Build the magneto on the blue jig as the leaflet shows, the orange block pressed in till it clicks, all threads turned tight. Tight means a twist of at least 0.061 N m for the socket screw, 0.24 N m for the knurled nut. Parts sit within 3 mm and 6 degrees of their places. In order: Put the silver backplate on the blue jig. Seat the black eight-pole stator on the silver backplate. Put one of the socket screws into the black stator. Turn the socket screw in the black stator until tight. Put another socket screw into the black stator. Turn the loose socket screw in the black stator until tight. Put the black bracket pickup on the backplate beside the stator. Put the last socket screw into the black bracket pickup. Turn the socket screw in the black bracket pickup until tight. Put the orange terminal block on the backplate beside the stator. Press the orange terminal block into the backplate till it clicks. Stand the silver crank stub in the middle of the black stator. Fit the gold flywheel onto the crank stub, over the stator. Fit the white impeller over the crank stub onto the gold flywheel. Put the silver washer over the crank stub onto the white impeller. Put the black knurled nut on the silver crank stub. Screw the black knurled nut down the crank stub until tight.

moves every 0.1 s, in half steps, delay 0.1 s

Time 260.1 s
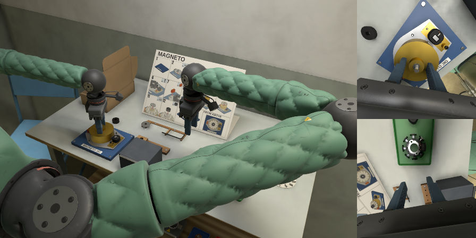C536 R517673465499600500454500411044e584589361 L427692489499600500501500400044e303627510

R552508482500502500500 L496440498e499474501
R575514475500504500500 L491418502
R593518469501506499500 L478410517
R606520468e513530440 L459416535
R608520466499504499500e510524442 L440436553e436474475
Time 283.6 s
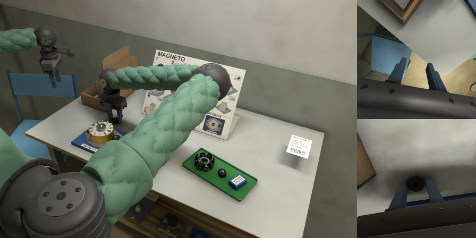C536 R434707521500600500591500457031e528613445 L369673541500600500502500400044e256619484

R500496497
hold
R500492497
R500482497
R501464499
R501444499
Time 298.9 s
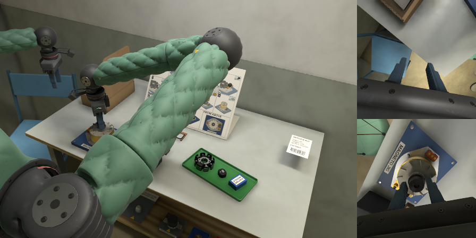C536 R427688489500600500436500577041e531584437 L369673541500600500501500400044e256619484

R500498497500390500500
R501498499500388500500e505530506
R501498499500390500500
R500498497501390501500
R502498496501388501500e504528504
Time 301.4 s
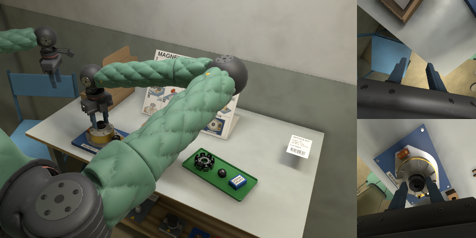C536 R427688489500600500561500579041e538603437 L369673541500600500502500400044e256619484

hold
hold
R501498499501500501460
hold
R500498497500500500500
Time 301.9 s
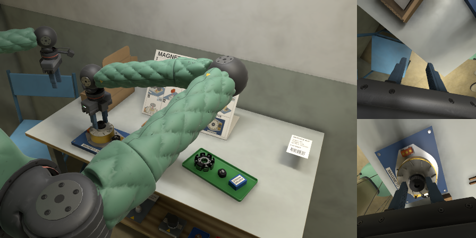C536 R427688489499600500559500581031e538603436 L369673541500600500502500400044e256619484

R500498497
R500498497500514500500
R500498497500554500500e496498504
R500498497500592500500
R500498497500608500500
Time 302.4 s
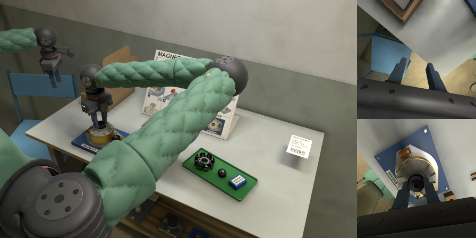C536 R426688489500600500578500563031e537602437 L369673541500600500502500400044e256619484

R502498496500608500500e491496505
R502498496500612500500
R502498496500612500500
R502498496500612500500
R502498496500610500500e490496507
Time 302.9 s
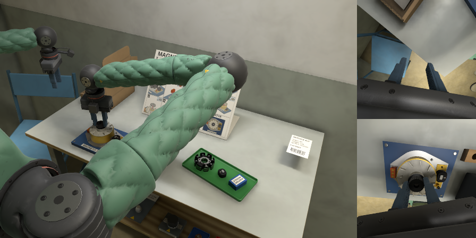C536 R426688489500600501590500457031e537600437 L369673542500600500502500400044e256619484

R500498497499610501500
R500498497499612501500
R502498496500610500500e490498507
R502498496500610500500
R500498497499612501500e490496507
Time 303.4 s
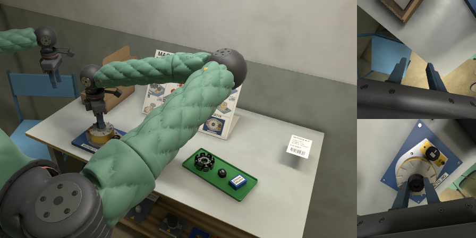C536 R427688489500600501520501402031e536596437 L369673541500600500501500400044e256619484

R500498497499608501500
R500498497500608500500
R500498497500610500500e490496507
R500498497499612501500
R500498497499610501500
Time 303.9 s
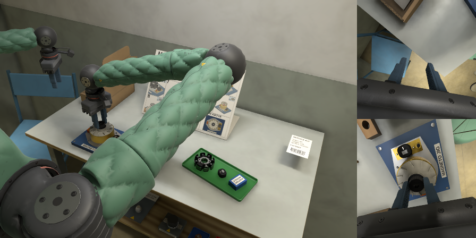C536 R427688489500600500420500440031e534593437 L369673541500600500501500400044e256619484

R500498497500610500500e487490507
R499498496500610500500
R499498496500612500500
R500498497501610501500
R500498497500608503500e490490504
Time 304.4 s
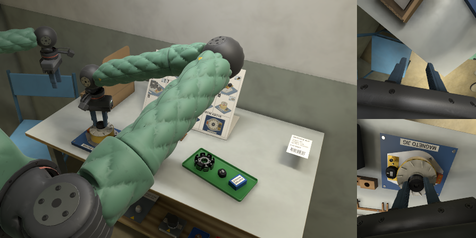C536 R427688489501600500407501536031e533588437 L369673541500600500501500400044e256619484

R500498497500612503500
R500498497500612500500
R500498497500610500500
R500498497500612500500
R500498497500596500500e484484506
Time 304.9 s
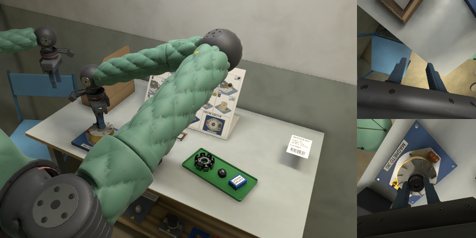C536 R426688489500600500484500599031e530583437 L369673541500600500502500400044e256619484

R500498497500554500500
hold
R500496497500502500500
hold
hold
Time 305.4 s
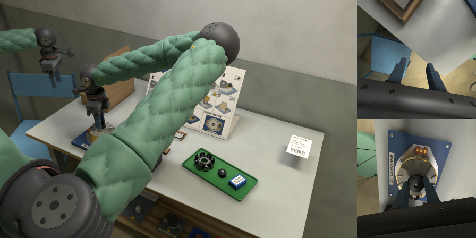C536 R426688489500600500508500600031e529580437 L369673542500600500502500400044e256619484

R502496496501500501510
hold
R500496497500500500500
hold
R501498499500486500500
R501498499500446500500
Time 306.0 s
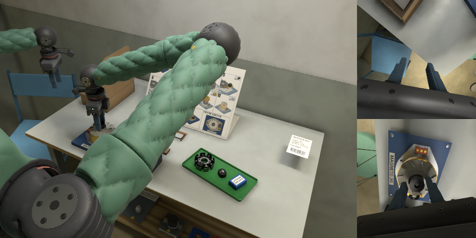C536 R426688489500600500504500600041e529580437 L369673541500600500502500400044e256619484

R501498499500408500500
R500498497500394500500
R502498496500390500500
R502496496501392501500e503528506
R500498497500388500500
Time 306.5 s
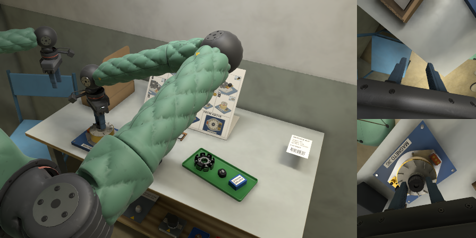C536 R427688489500600500421500562041e532587437 L369673542500600500502500400044e256619484

R500498497500390500500
R500498497500390500500e501528507
R503498497501392501500
R500498497501392501500
R500498497500388500500e498522507
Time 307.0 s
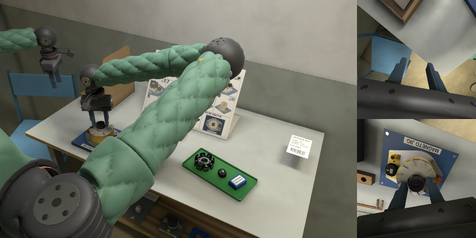C536 R427689489500600500406500466041e534592437 L369673541500600500502500400044e256619484

R500496497500390500500
R500496497500388500500
R501498499500390500500
R501498499500390500500e500520506
R501496499500388500500
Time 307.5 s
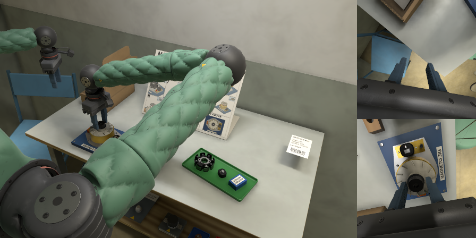C536 R426689489500600500470500405041e535596437 L369673541500600500502500400044e256619484

R500496497500388500500
R500498497500390500500e503520503
R502498496500392500500
R500498497500392500500
R500498497500390500500e497516506
